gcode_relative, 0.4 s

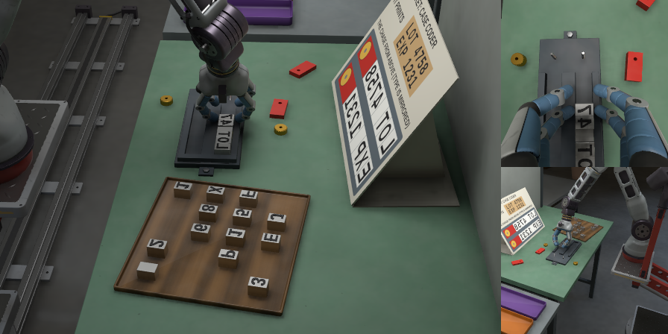R 739 151 45, 0 42 -91, 100 0 0, 29, tips 18 -24 146, 18 21 146, -18 23 146, -18 -24 147. Camera 857 -1201 927, -4 80 -60, 100 5 -1

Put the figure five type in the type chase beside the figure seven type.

G91 G1 X0.0 Y0.3 Z2.6 A0.0 B0.0 C0.0 S39.4
M100 (middle) 0.0 1.1 0.0
